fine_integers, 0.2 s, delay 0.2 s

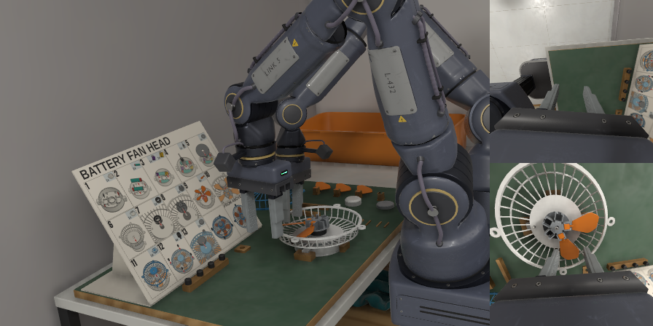R 447 -10 97, 0 14 -99, -3 99 14, 47. L 343 260 184, 0 0 -100, 99 -15 0, 47. Base. Camera -223 1109 590, 55 -79 -27, -83 -54 -11
44748,-970,9690,479,-31326,-2198,4658,34277,26026,18420,23821,20476,46,4699,0,0,0

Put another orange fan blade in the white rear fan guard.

44428,-8778,12461,-5810,-30960,-1669,4658,34238,26030,18429,23822,20477,52,4699,1,-13,1
